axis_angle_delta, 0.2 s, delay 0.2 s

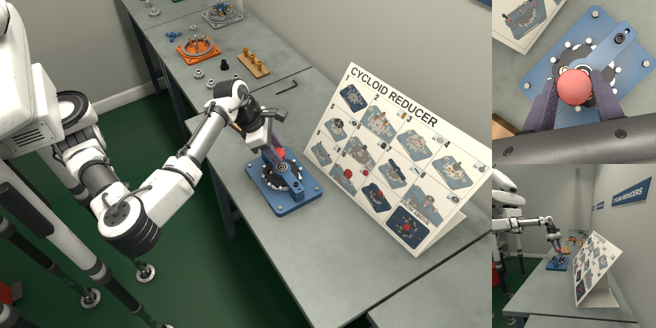R 695 -193 120, 39 -22 -89, -50 -87 0, 38. Base. Camera 411 -754 846, 21 60 -77, 90 -42 -9

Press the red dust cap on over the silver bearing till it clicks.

position: 0.5 -1.4 -1.2; rotation: 0.06 0.03 1.00 0.5; gripper: 2.8
base: 0.0 0.0 0.0
